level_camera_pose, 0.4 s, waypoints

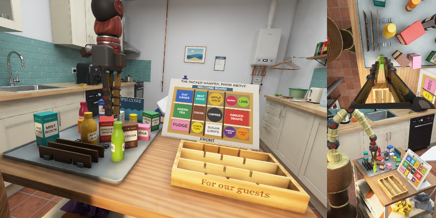R -156 117 469, 2 100 0, 22 -1 97, 14. Base. Camera 288, 1 22 97, 100 -7 0
R461529367502600500522499597014 B500500500

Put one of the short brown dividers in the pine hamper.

R447539367500600500522500598014
